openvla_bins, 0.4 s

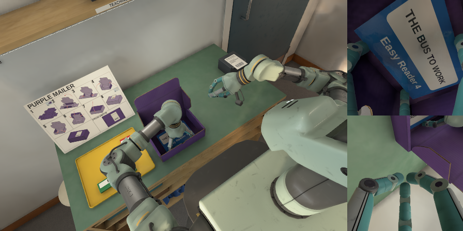R 175 -100 854, -60 30 74, -76 -49 -42, 6, tips 0 -11 147, 10 5 147, -10 5 147. L 21 116 931, 13 56 82, -52 -66 54, 131, tips 0 86 145, 57 -35 149, -59 -35 149. Base. Camera 1670, -13 -56 -82

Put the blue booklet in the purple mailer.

128 128 128 128 128 128 12 128 128 128 128 128 128 128 128 128 128 128 128 128 128 128 232 129 144 124 128 120 128 127 120 128 128 128 128
